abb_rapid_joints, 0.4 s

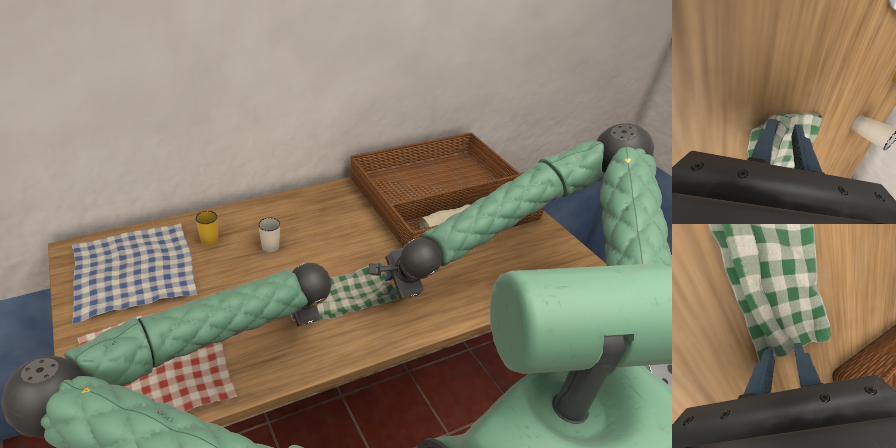R joints 111 45 -123 134 -123 72 13, 645 -165 33, 49 -7 -87, 86 -10 50, 28. L joints 90 44 -98 128 54 -78 -8, 684 86 33, 49 -7 -87, 86 -11 50, 24. Torso joints 536. Base. Camera -130 466 1019, 67 -40 -63, -48 -87 4
T_ROB_R: MoveAbsJ [111.2,45.4,-122.9,134.0,-123.5,71.6,13.1], vmax, fine, tool0;
T_ROB_R: g_MoveTo 28.4;
T_ROB_L: MoveAbsJ [89.8,43.7,-98.2,127.8,54.4,-77.7,-7.6], vmax, fine, tool0;
T_ROB_L: g_MoveTo 23.7;
Set_torso [536.2];
Set_base [0.0,0.0,0.0];

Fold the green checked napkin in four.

T_ROB_R: MoveAbsJ [113.1,46.1,-122.0,137.0,-116.8,72.6,13.5], vmax, fine, tool0;
T_ROB_R: g_MoveTo 31.4;
T_ROB_L: MoveAbsJ [91.3,44.1,-97.4,131.3,60.4,-81.2,-5.0], vmax, fine, tool0;
T_ROB_L: g_MoveTo 27.7;
